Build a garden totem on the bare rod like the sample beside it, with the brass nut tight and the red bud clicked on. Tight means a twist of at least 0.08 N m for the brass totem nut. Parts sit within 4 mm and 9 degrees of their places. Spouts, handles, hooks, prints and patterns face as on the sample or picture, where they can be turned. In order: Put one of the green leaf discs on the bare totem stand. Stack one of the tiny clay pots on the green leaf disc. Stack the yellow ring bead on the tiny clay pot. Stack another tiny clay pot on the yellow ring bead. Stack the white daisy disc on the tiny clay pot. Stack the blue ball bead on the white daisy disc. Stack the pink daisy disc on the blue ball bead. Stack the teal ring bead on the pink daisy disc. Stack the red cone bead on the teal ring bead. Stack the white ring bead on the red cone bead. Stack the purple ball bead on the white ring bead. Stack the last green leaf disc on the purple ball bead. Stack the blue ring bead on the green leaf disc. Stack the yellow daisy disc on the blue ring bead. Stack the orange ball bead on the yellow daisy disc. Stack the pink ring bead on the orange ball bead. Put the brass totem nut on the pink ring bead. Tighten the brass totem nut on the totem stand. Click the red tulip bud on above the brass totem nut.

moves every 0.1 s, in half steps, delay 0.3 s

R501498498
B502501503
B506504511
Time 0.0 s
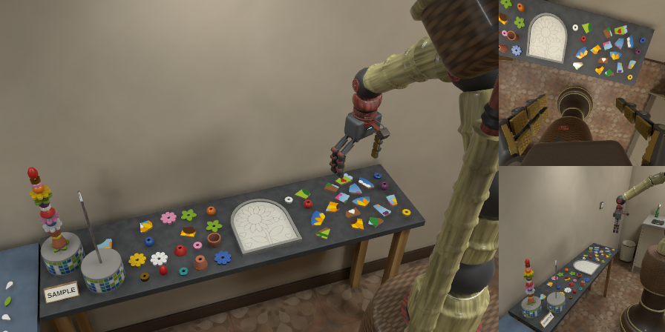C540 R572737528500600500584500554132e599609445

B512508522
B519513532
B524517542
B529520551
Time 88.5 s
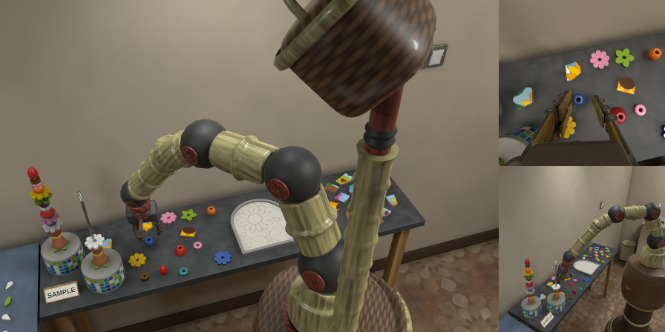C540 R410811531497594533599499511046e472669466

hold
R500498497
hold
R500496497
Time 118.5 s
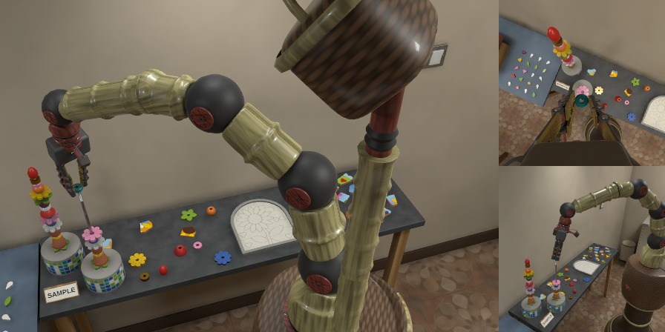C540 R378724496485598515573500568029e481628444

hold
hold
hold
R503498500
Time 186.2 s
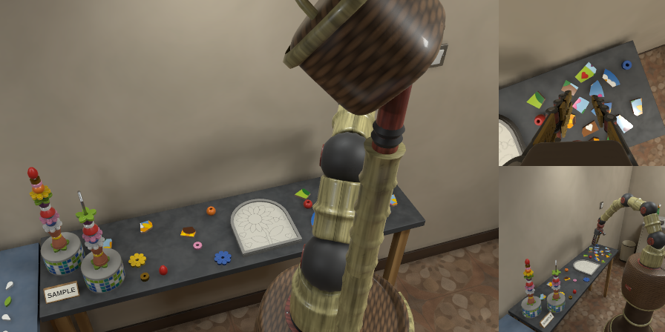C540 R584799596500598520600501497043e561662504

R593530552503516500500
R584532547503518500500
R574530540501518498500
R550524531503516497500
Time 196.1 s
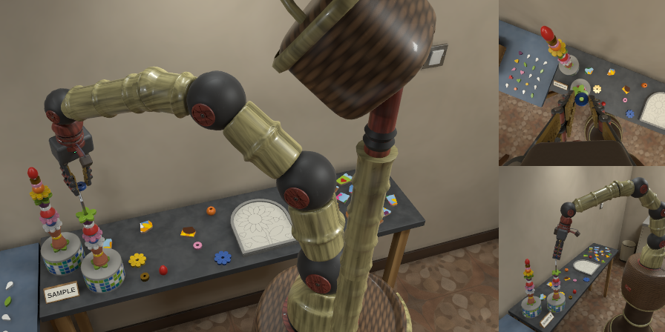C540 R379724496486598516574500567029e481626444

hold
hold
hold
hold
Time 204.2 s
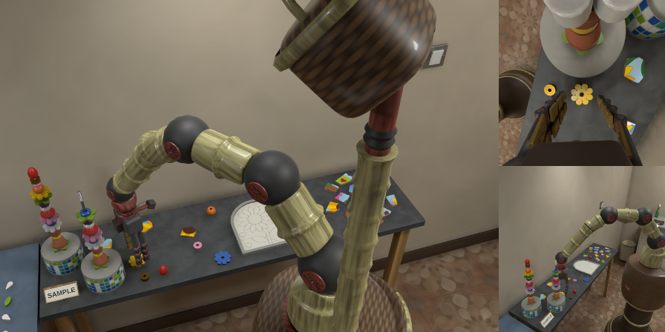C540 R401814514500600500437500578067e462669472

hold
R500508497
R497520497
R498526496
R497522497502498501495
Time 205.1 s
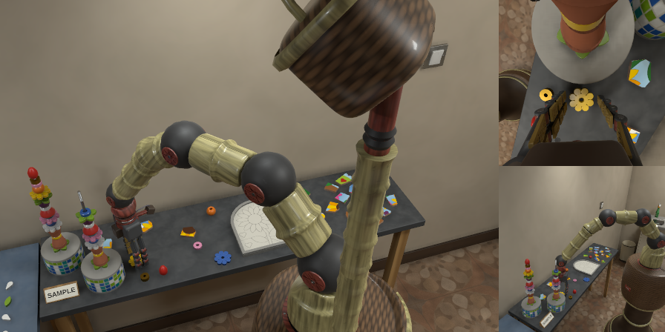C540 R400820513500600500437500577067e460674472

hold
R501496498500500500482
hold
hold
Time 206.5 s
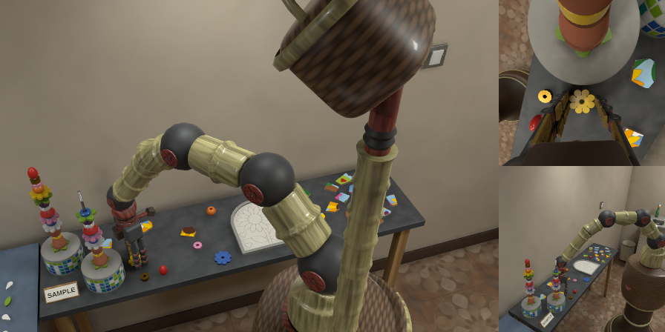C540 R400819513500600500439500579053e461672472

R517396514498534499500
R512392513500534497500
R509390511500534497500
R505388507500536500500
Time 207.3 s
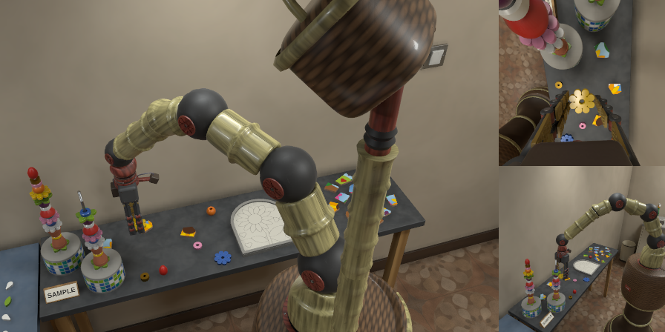C540 R405778518499600501482499598053e475645466

R479394490500536500500
R476394485500536500500
R473398479500536500500
R466404473498536499500
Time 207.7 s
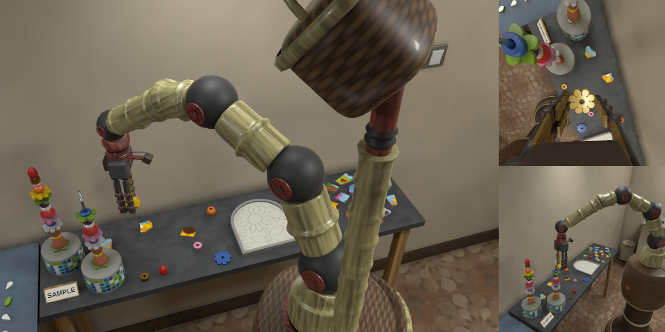C540 R403758518499600500505500600053e478638463

R460412470498536499500
R454422465500536500500
R450430457500536500500
R447444448500536500500
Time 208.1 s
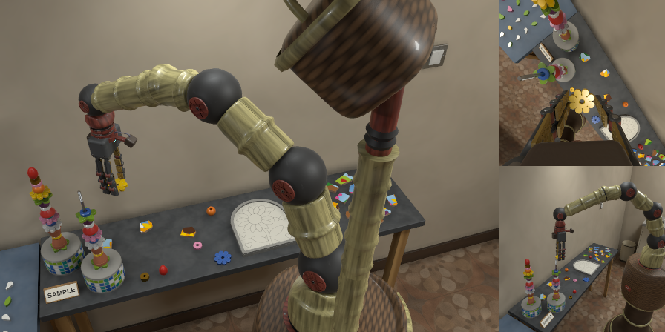C540 R396735513500600500534500594053e479632457

R445462444500534500500
R454490449500530503500
R468510461500528503500
R484518478499522502500
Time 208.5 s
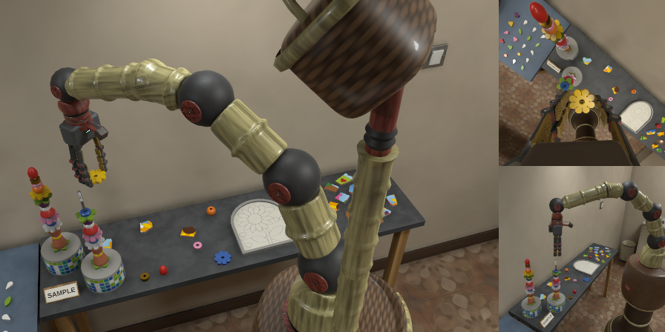C540 R384722504501600500558499581053e474632453

R495516490499514502500
R501510498500508500500
R503502500500502500500
hold
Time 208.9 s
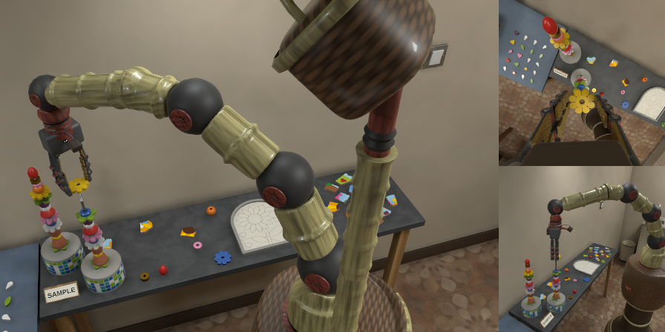C540 R377724497500600500572500569053e471634451

hold
hold
hold
R504496501
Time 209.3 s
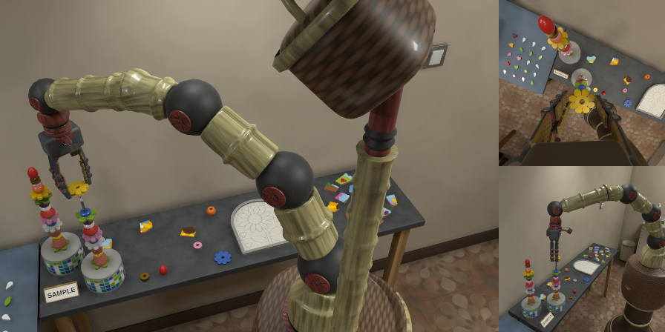C540 R377725497500600500573500568053e470634452

hold
hold
R503498500
hold
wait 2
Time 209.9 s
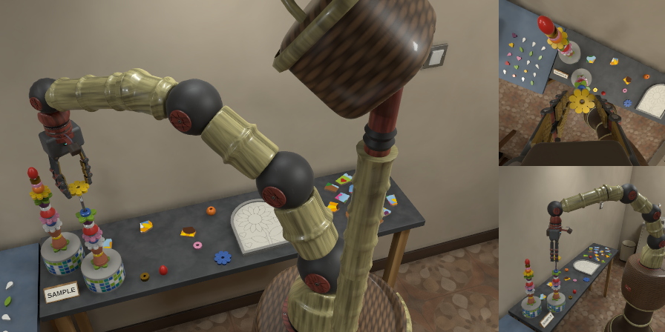C540 R378725497500600500573500568053e471634452

R503498500
R503502500
R503504500
R503506500
R503504500
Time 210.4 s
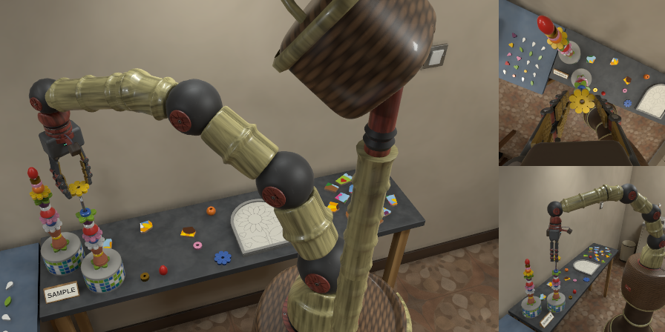C540 R377726497500600500573500568053e470635452

R503504500
R503504500
R503506500
R503504500
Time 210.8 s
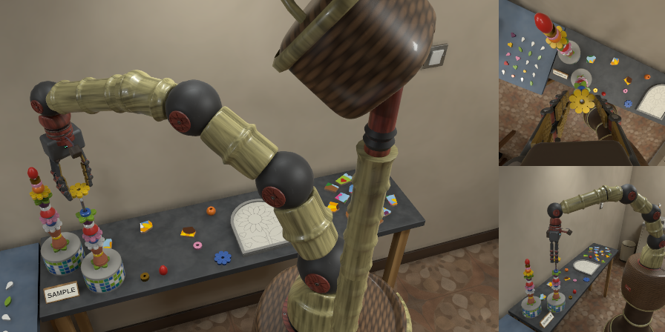C540 R377727497500600500573500568053e470635452

R503502500
hold
hold
hold
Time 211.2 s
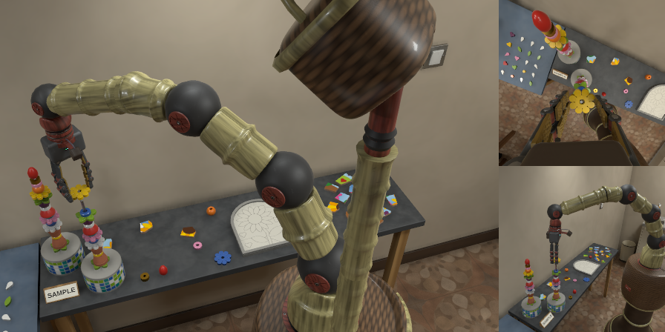C540 R377729498500600500573500568053e470636452

R503520497500502500500
R503544497
R503560497500504500500
R503554500500506500500
R503542500
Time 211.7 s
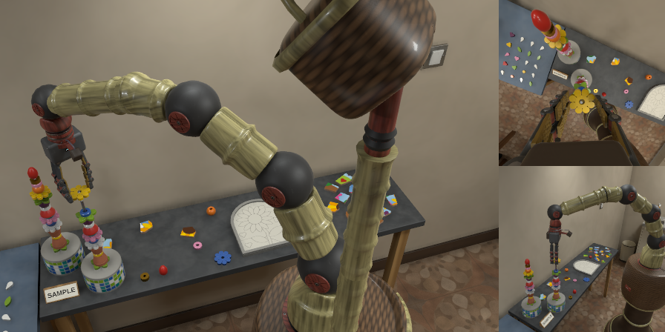C540 R377730497500600500574500568053e470636452

R503530500
R504514498
R503502500502500501515
hold
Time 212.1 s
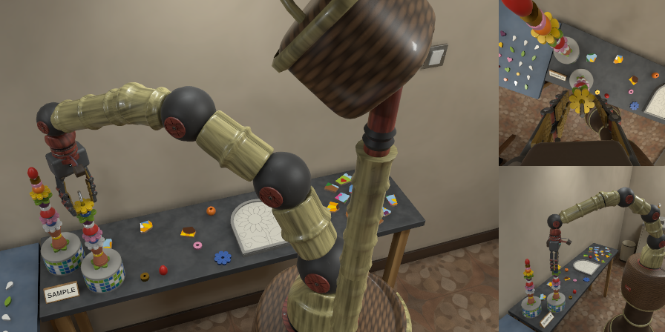C540 R377744497501600500576499565053e467640453

hold
hold
R503496500
hold
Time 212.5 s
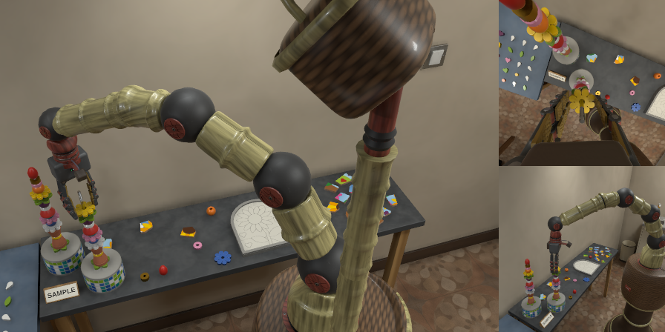C540 R377745497500600501576499565053e467640453

hold
hold
hold
hold
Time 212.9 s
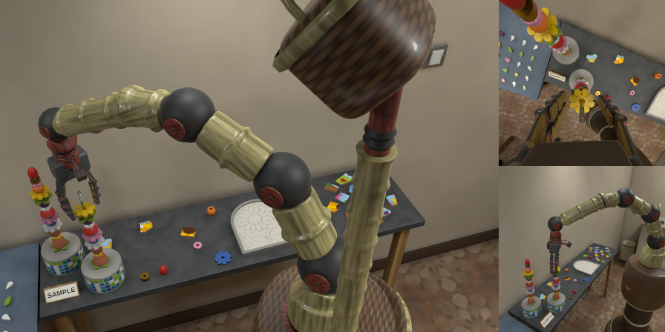C540 R377745497500600501576499565069e467640453

R520488480
R538478459499500502477
R550472448
R559476451500498500500
R573496468
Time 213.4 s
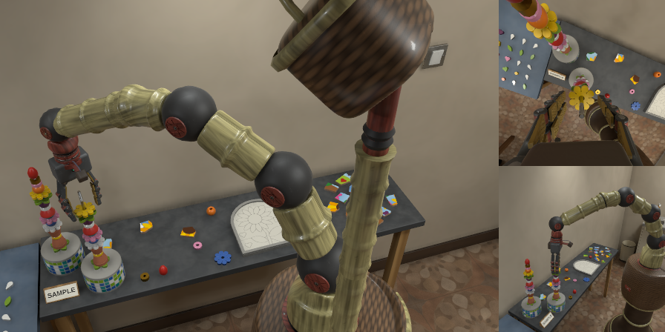C540 R380744495500600500576500565069e468639452

R587518494498496499500
R590538525498494499500
R583548548
R571558565498498499500
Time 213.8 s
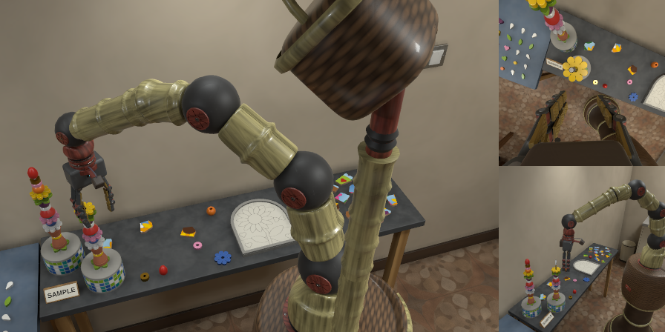C540 R396743486499600501575500567057e482628445

R560558577498498499500
R552558583501496498500
R550556583
R549556580501498498500
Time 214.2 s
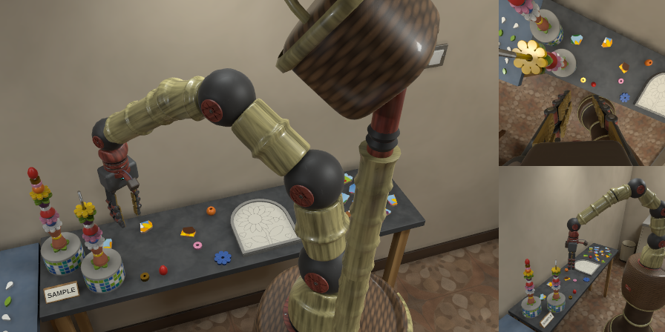C540 R411755499500600500573501568046e486629452

R549556580500498500500
R551556582
R551556582503498500500
R553556579503496500500
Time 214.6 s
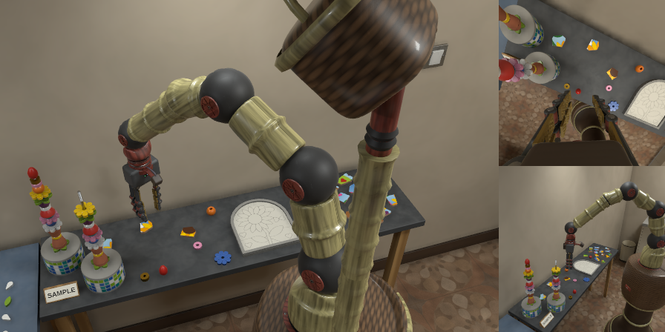C540 R422768517500600499571500570046e486635463

R555556577
R555556577503498500500
R556558576503496500500
R557558574
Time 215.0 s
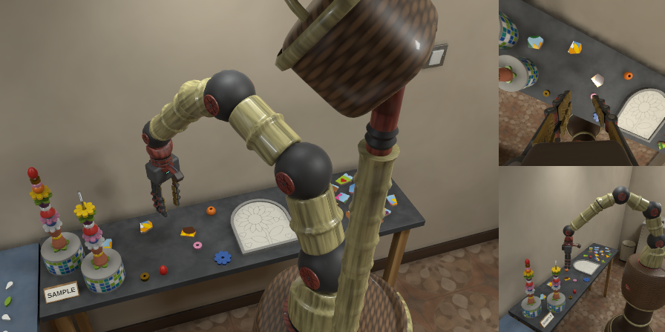C540 R433781535500600499570501571046e487643475

R559558573
R560558571503498500500
R557560568503496500500
R552558562503496500500
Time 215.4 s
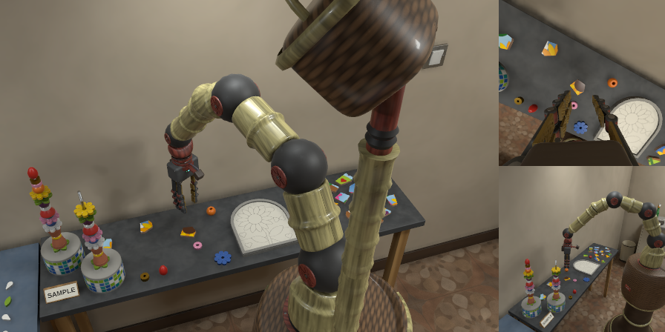C540 R445794551500600499569500573046e490654488

R547554552500496500500
R534544537
R523532523503498500500
R511514509
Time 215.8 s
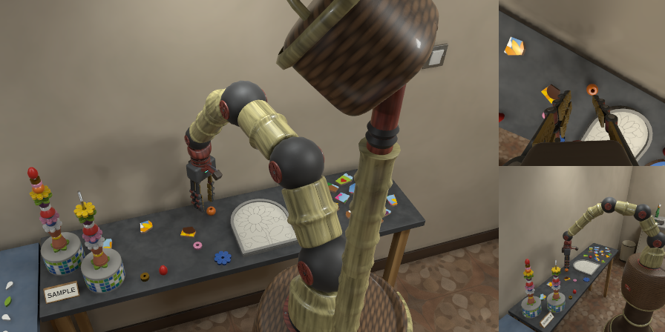C540 R457807565500600499567501574046e494665499

hold
hold
R500496497
hold
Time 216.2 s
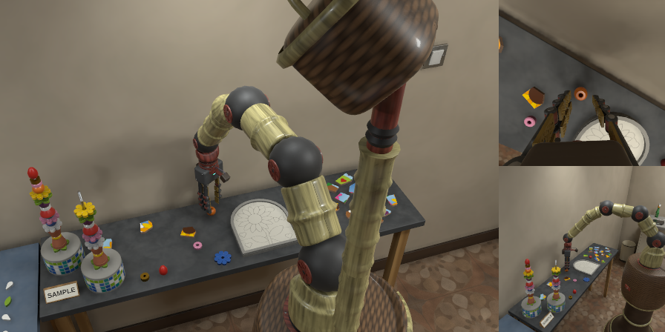C540 R459812568500600500566500575046e495669502

hold
R500496497
hold
hold
hold
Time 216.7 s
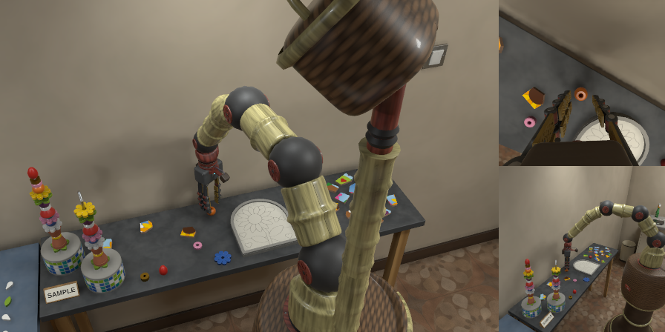C540 R459812568500600500566500575046e494669502

R498508499
R497522497
R497530497
R498526499500500500495
R501518498
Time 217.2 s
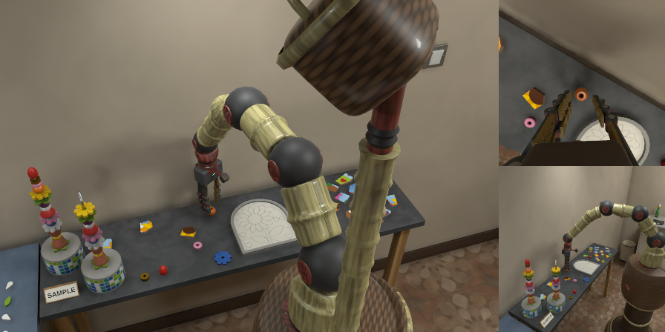C540 R459814568500600500566500575046e494671502

R503512497
R501504498502500501500
hold
hold
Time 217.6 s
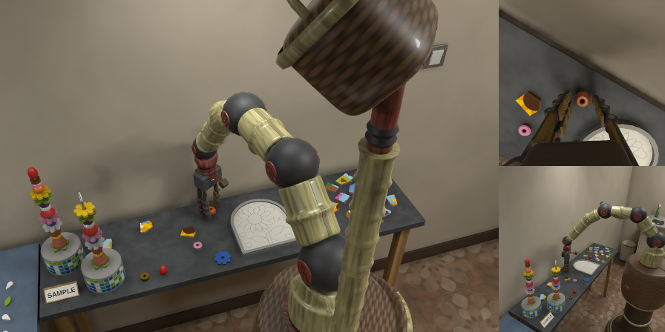C540 R458819568501600500566500575046e493674503

R501496496500500500482
hold
hold
R501496498
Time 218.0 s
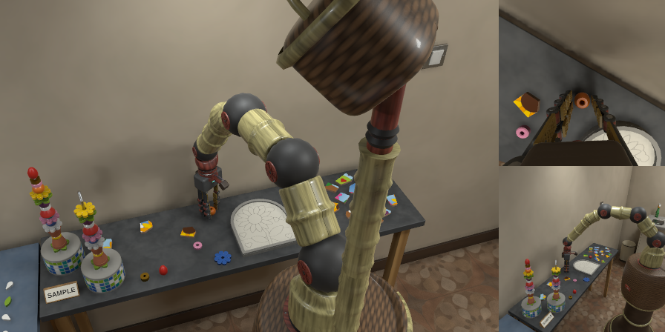C540 R458820568500600500566500575040e493675504

hold
hold
hold
hold
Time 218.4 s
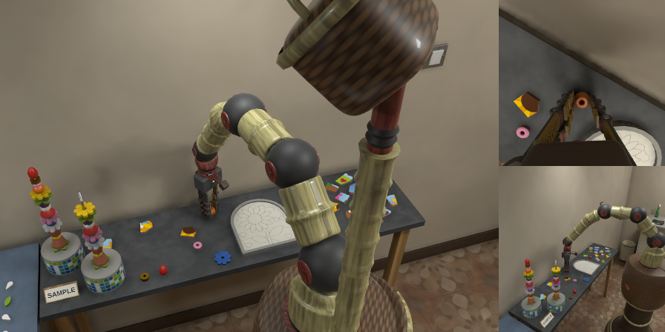C540 R458820568500600500566500575032e493675504

R498476496
R492452491
R474432475
R459428456500502500500
R445422447
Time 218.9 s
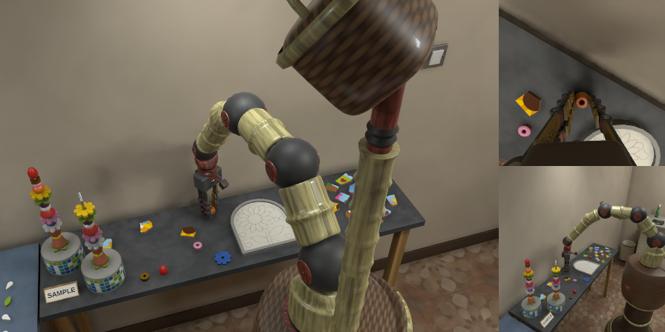C540 R458818568500600500566500575032e493674503

R442420444
R441418446
R443416447497502500500
R444412448
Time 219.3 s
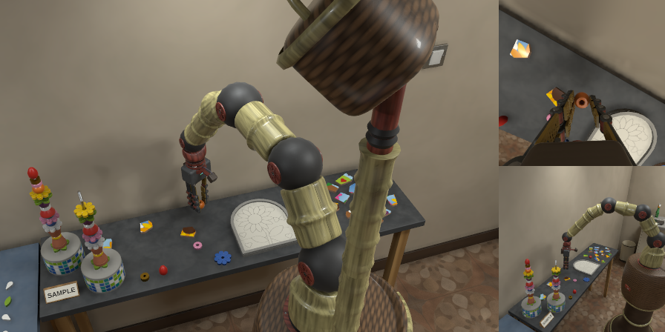C540 R447800557500600501567499574032e489659492

R447410451500502500500
R449408452500502500500
R451406452
R453404456497502500500
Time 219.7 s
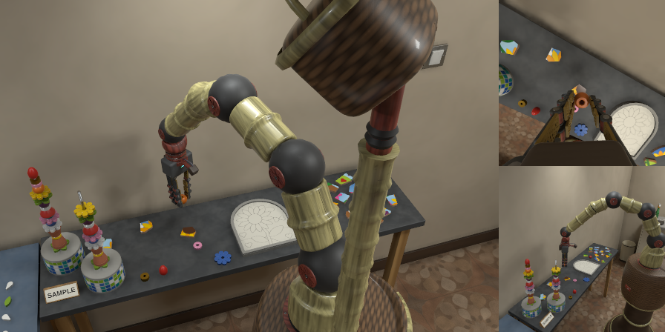C540 R434783547500600501568499574032e487648482

R453402459497504500500
R453404456
R450406454500502500500
R446412450500504500500
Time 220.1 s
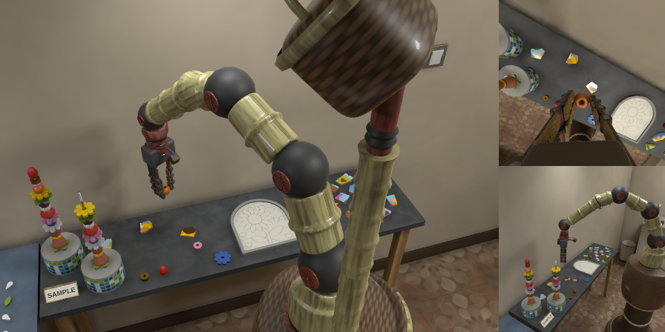C540 R425766539500600500569500573032e486641475

R441416446
R438424440500502500500
R435430438500502500500
R433436434499502502500
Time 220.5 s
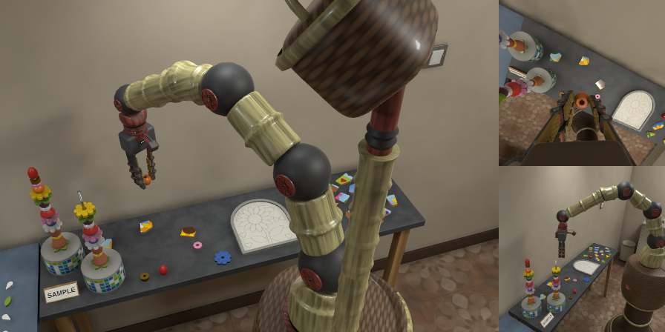C540 R412745527500600500571499571032e485633464

R432440432499502502500
R430446431
R429452430500502500500
R432462432499504502500
